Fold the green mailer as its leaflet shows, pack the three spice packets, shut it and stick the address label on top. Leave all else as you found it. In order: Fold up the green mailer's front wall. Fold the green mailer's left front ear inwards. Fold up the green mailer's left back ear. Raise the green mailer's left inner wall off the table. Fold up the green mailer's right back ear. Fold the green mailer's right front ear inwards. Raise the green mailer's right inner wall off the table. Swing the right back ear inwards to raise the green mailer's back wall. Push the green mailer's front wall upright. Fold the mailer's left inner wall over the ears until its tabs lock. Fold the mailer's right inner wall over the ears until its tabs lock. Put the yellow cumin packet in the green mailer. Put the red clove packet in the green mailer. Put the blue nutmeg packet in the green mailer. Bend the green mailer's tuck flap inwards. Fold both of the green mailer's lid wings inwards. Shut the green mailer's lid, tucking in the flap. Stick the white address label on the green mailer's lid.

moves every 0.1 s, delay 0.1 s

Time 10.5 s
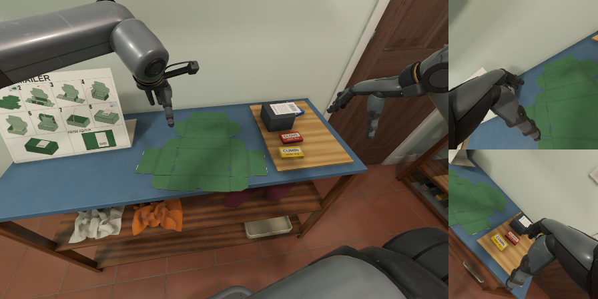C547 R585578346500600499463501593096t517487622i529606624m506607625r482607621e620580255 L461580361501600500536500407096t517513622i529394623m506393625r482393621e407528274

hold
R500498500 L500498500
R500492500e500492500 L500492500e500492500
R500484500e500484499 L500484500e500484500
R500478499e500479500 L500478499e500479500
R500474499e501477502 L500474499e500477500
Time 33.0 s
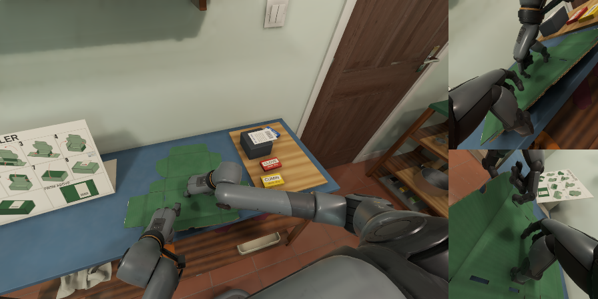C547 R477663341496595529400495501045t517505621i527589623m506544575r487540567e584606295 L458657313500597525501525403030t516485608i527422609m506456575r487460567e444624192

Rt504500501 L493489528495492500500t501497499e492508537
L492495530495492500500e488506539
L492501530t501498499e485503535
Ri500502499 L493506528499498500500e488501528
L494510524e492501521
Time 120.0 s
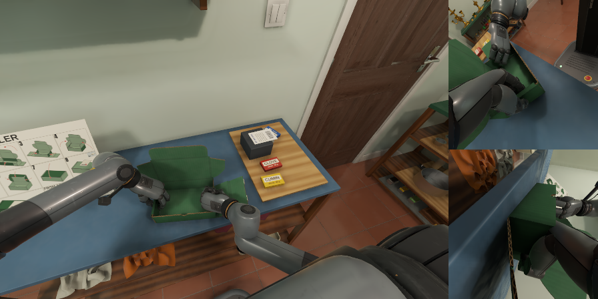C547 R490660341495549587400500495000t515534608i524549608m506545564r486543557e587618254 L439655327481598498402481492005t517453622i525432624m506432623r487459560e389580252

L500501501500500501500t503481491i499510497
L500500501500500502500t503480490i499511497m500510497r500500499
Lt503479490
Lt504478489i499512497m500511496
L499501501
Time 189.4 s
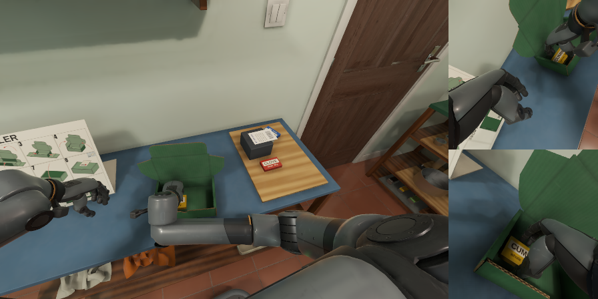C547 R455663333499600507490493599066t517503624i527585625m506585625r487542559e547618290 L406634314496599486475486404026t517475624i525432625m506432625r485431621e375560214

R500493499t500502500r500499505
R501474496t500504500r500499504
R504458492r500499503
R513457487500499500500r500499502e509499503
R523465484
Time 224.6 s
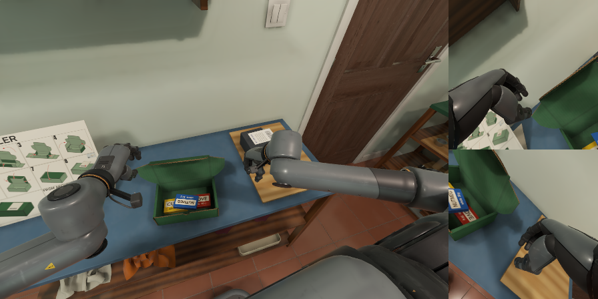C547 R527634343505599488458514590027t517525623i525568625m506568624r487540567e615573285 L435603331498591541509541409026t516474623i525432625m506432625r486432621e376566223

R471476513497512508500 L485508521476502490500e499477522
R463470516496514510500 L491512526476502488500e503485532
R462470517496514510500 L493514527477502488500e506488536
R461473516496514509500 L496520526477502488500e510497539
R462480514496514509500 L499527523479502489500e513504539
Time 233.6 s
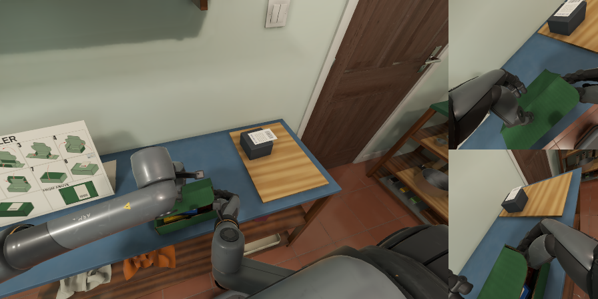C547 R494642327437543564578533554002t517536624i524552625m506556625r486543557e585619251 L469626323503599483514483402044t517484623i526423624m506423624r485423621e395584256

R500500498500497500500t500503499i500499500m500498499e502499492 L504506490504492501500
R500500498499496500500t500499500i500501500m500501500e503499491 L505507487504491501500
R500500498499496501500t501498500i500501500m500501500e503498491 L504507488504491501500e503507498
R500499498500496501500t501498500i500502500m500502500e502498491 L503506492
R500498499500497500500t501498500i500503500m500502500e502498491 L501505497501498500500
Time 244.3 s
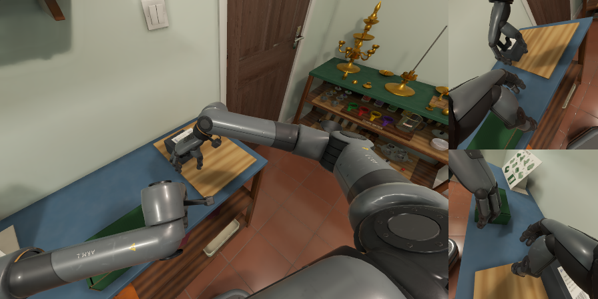C547 R470634350502599486401500489052t517513624i527581625m506581624r487540567e575581318 L472634311504599487527486405073t517498624i528409625m506409625r483408621e396589255

L501500500 B500500416
B500500417
B500500419
R500500499500501500500 B500500422
B500500425
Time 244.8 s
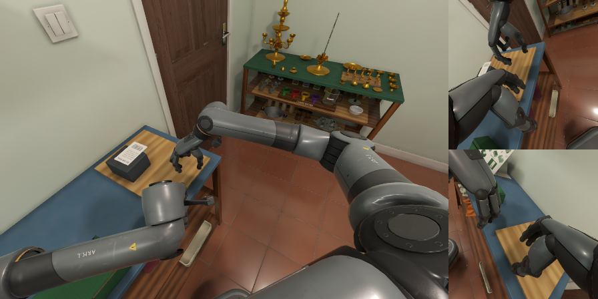C547 R471634350502599486401500489052t517513624i527581625m506581624r487540567e575581318 L472634311504599487527486405073t517498624i528409625m506409625r483408621e396589255

R500500500500500500500 B500500430
R499500500 B500500434
B500500441
B500500448
L499500499 B500500455
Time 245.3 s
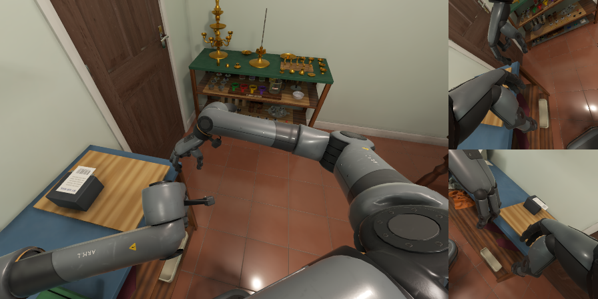C547 R470634350501599486401500490052t517513624i527581625m506581624r487540567e574581319 L472634311504599487527486405073t517498624i528409625m506409625r483408621e396589254

R499500499 B500500463
B500500471
B500500479
L499500500 B500500487
R498499499 L498499500
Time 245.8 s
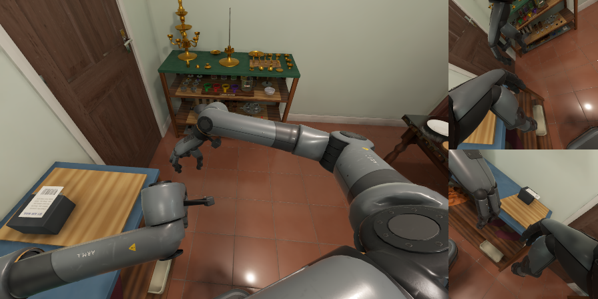C547 R470634350501599486401500490052t517513624i527581625m506581624r487540567e572581320 L472634311504599487527486405073t517498624i528409625m506409625r483408621e395589252

hold
R499500500 L499500499
hold
hold
hold
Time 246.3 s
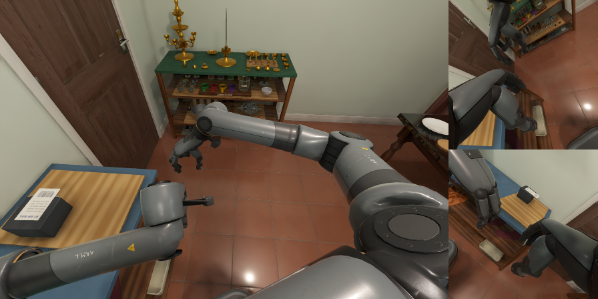C547 R470634350502599486401500490052t517513624i527581625m506581624r487540567e572581321 L471634311504599487527486405073t517498624i528409625m506409625r483408621e395589251

Li500499500m500501500
Lt500504500i500495500m500516495r501509499
Lt500509500i501490500m500538479r503533488
Lt500512499i501488499m500542462r504549465
Lt501510498m500529461r502539451
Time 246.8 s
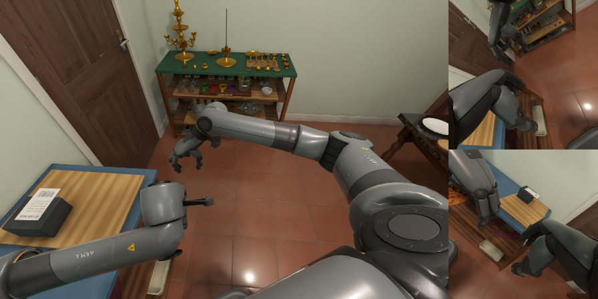C547 R470634350502599486401500490052t517513624i527581625m506581624r487540567e572581320 L471634311504599487527486405070t516505624i528400625m506437612r485431615e395589251

Lr501518463
Lm500503490r500504482
Li500499500m500501494r500501493
Lm500500495r500500495
hold
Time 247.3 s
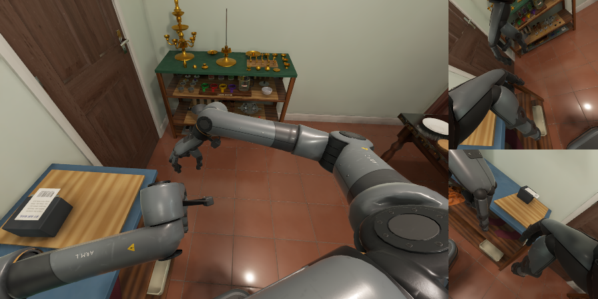C547 R470634350502599486401500490052t517513624i527581625m506581624r487540567e572581320 L471634311504599487527486405070t517513622i529395624m506456577r487461569e395589251

Rt499502500i500498500m500498500 L499500500t500493502i500505501
Rt499507500i499493500m500493500 L483499496499502502500t500486502i499511501
Rt500501500i500499500m500499500 L463497491497505505500t500483501i499515501
Rt500505500i500498500m500498500r500500499 L452497492495509509500t500487500i499512500
Rt500502500i500496500m500497500r500499500 L449498497492512512500t500490500i499512500
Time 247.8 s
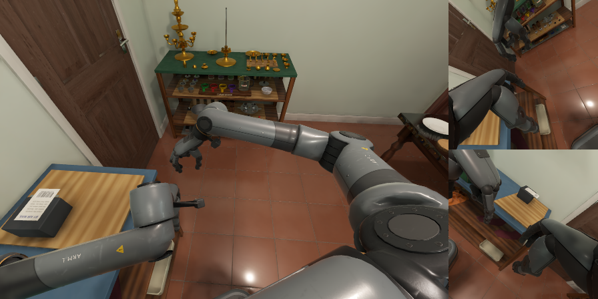C547 R470634350501599486401500490045t517516624i526577625m506578625r487540567e571581320 L461633308498599484523485404049t517498624i528408625m506456575r487460567e387583244

Rt500504500m500495500r500499500 L452500506489515514500t499489500i499512500e486470496
Rt500504500i499494500m500495500r500500501 L456502514487517516500t499485500i499512500
Rt500501500i500499500m500499500r500501500 L459502518486519516500i499512500
Rt500506499i500497499m500498499r500501499 L459503518486519515500t500499500i500502500r500500499
Rt500502500i500499500m500498500r500500499 L457503517485520514500t500505500i500501500
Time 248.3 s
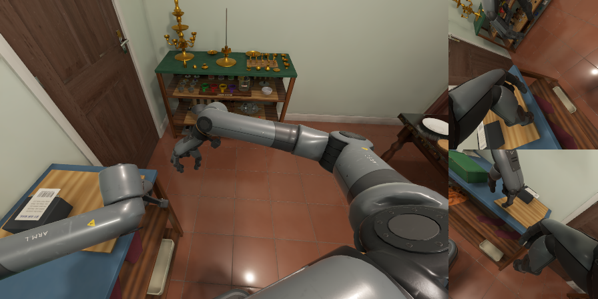C547 R470634350501599486401500490036t517521624i526572625m506573624r487540567e571581320 L435634313464588470499467406023t516481624i526426625m506456575r487460567e383570246

R499500499t500504500i500497500m500498500 L456503517483520513500t501500500i500502500
R495501491502498500500t500499500i500500501m500500501r500500501 L456503518483520511500t500496500
R490502481504495501500m500499500 L455504519483521510500r500500501
R486503475506493501500t500499500i500501500 L453504518482521508500t500496499i500504499r500499500
R485503474506493501500m500499500 L453503518482520506500t500499500i500501500
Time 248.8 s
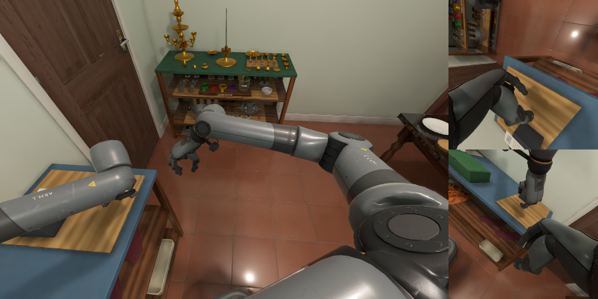C547 R467635345501600490401500485032t517523623i526571625m506571625r487540567e571583320 L410635323434567465477438425021t517480624i526428625m506456575r487460567e385564252

R485502474506493501500 L452503518482520504500t500499500
R486503475506493501500 L452503517482520503500
R490502483504496501500 L453503517482520501500r500501501
L452503518483520500500e511496517
L452502518484520498500
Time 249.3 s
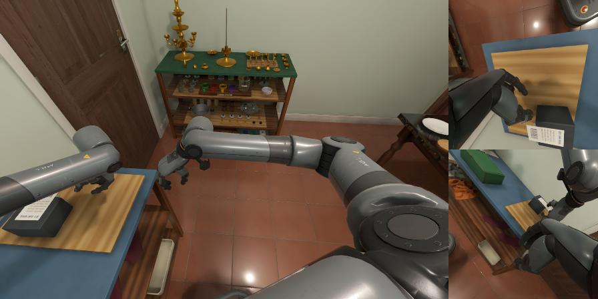C547 R460636334500600500403500475031t517523623i526571625m506571625r487540567e569585320 L383637333419552472459417463020t517479624i526429625m506456575r487460567e390562261

R501500500 L453501517484520497500
L468501510489514498500
L487500504
hold
L501499500500500500500
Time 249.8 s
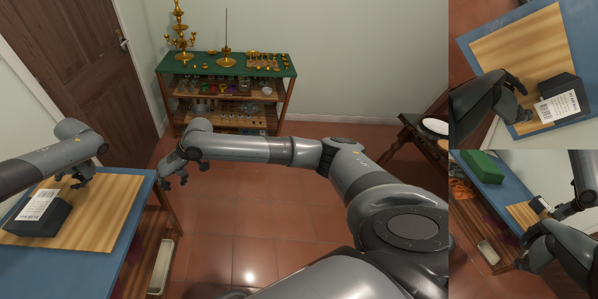C547 R461636334500600500403500475031t517523623i526571625m506571625r487540567e569585319 L367637339415550481451413489020t517479624i526429625m506456575r487460567e394563266

hold
hold
hold
hold
L492505497
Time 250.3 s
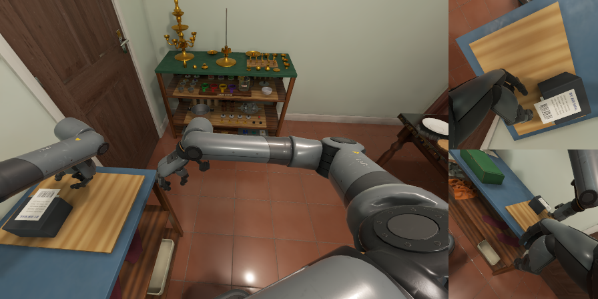C547 R461636334500600500403500475031t517523623i526571625m506571625r487540567e569585319 L367637339415550481451413489020t517479624i526429625m506456575r487460567e394563266

L484511494
L480513493
L480513494500499500500
L484510496
L489507497
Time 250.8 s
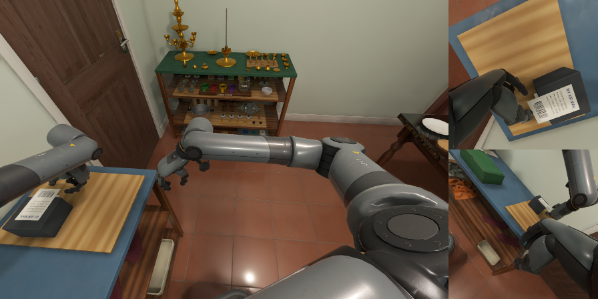C547 R461636334500600500403500475031t517523623i526571625m506571625r487540567e569585320 L358643337416550480451413489020t517479624i526429625m506456575r487460567e395567265

L491505497
L492505497
L494503498
hold
hold
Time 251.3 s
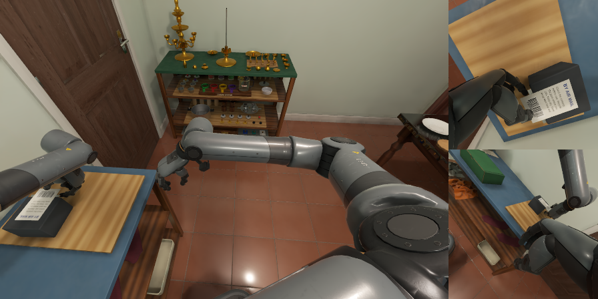C547 R461636334500600500403500475031t517523623i526571625m506571625r487540567e569585320 L354646336416550480451413489020t517479624i526429625m506456575r487460567e395568265

hold
hold
hold
L501499501
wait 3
Lt500495500i499505500
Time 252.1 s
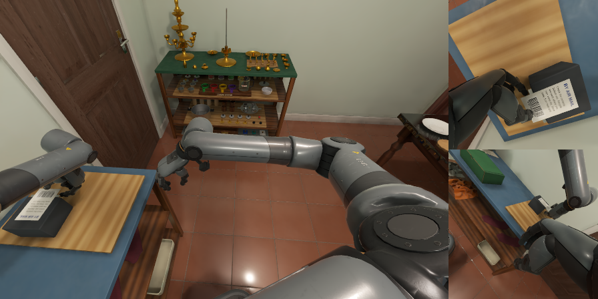C547 R461636334500600500403500475031t517523623i526571625m506571625r487540567e569585320 L354645336416550480451413489020t517479624i526429625m506456575r487460567e395568265

hold
Lt500495500i499506500
Lt500496500i499506500
Lt500496500i499506500
Lt500496500i499506500
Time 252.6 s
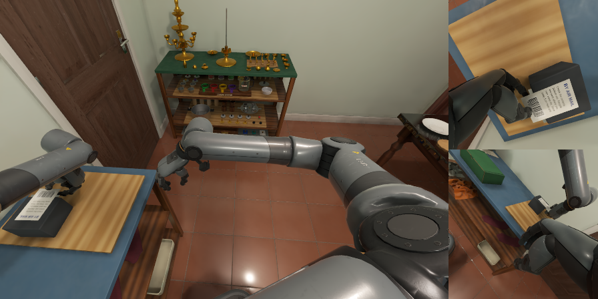C547 R461636334500600500403500475031t517523623i526571625m506571625r487540567e569585320 L354645336416550480451413489009t517472624i525438625m506456575r487460567e395568265

L500500500t500496500i499506500
Lt500495500i499506500
Lt500495500i499507500
Lt500495500i499507499
Lt500495500
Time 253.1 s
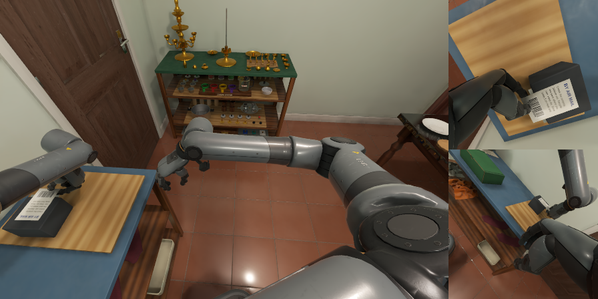C547 R461636334500600500403500475031t517523623i526571625m506571625r487540567e569585320 L354645336416550480451413489000t517465624i524447626m506456575r487460567e395568265

Lt500495500
L500498499501500500500t500499500
L500495498503500500500t501494498i500507498m500500499r500500499
L500493497505500500500t501489496i499513495m500500497r500500497
L500490495508500500500t502485494i499516493
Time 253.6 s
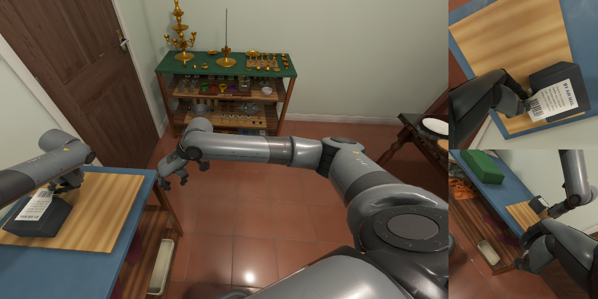C547 R461636334500600500403500475031t517523623i526571625m506571625r487540567e569585319 L354644336416551483451414485000t517463624i524450625m506456574r487460566e392566262

L499482490513500499500m500500497r500500497
L498470481519500499500t502483494i499515493m500500497r500500497e466471450
L499461475523500499500t503483494i499512494m500500497r500500497e467468438
R500499499 L500456472521500499500m500500497r500500497e475469437
L502457473517497498500t505485495i499512494m500500497r500500497
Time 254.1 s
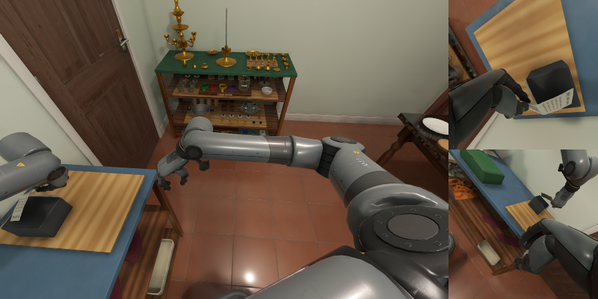C547 R461635334500600500403500475031t517523623i526571625m506571625r487540567e569585320 L354627327416555500450424458000t514460623i523453624m506456569r487460561e377552235

L508466481511488493500
L514480487506479487500t505486495i499513494m500500497r500499497
L517490495502474484500
L518498498500473484500m500500497
L518500498500473483500m500499498r500499499
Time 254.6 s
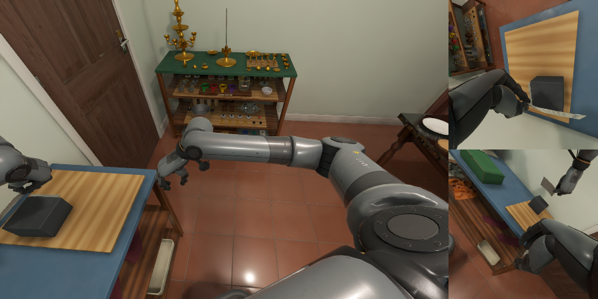C547 R461636334500600500403500475031t517523623i526571625m506571625r487540567e569585320 L362618319434572479457440432000t514460623i523453624m506456565r487459558e376547228

L516500496500473483500
L516500496500473484500
L517501497499473484500t506486495r500499499
L517502497497472485500e501500505
L517502497495472486500e502498507
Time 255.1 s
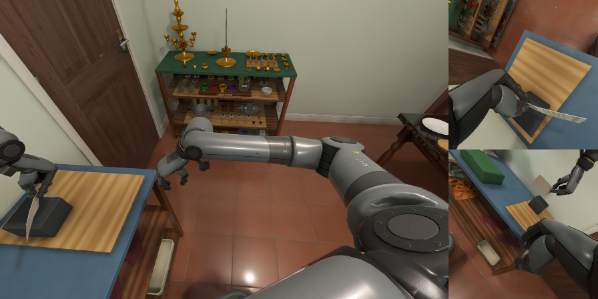C547 R461636334500600500403500475031t517523623i526571625m506571625r487540567e569585320 L373619316476585454480449417000t515460623i523453624m506455564r486458556e376548231

Re500500501 L517502496493473487500e502501508
L516502496492473487500
L516502496492473488500
R500501499500499500500 L516504495491473488500
L516503494491473487500
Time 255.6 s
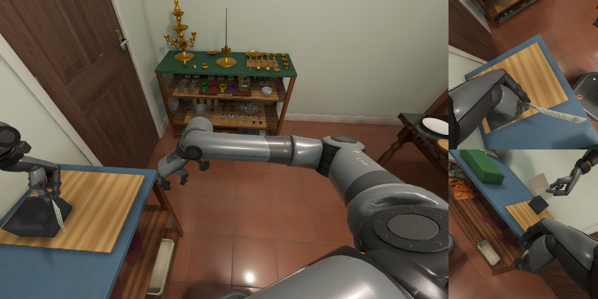C547 R461636334500600500403500475031t517523623i526571625m506571625r487540567e569584320 L383619314523577441509438422000t515460623i524453624m506455564r486457556e377549235

L517503494491473487500
L517503494491472488500
L517504494490473488500
Re500500500 L517504493488474488500t507486495e499500496
L517504493486474489500
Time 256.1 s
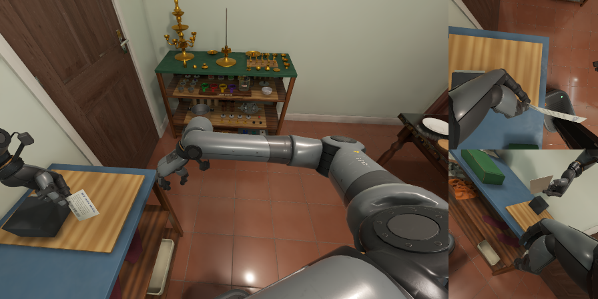C547 R461636334500600500403500474031t517523623i526571625m506571625r487540567e569584320 L394621311567556451526420445000t515460623i524453624m506455564r486457556e376551233

L518504494484475489500
L519504493482477489500
L519504493481478490500
L519504493481478490500
L519504492480478489500
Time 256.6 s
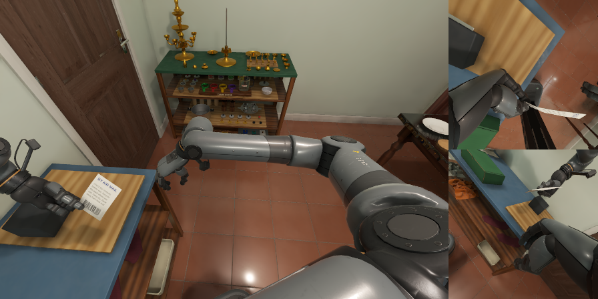C547 R461636334500600500403500474031t517523623i526571625m506571625r487540567e569584320 L405622308593527474524404487000t515460623i524453624m506455564r486457556e376553232

L519504491480478489500
L520504492480478489500
L520504492480479489500e498499492
L520503492480480490500
L521503492478481490500
